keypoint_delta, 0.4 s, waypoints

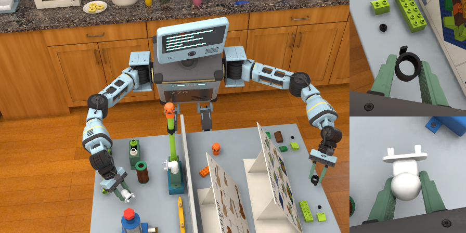R -293 1440 957, 40 88 -27, -56 0 -83, 32. L 557 1447 1022, -36 68 -64, -87 0 49, 32. Base. Camera 1514, -4 71 71, 100 5 0

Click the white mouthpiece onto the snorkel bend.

R508492525465500446493501506 L500501500504499498496499502 B500500500
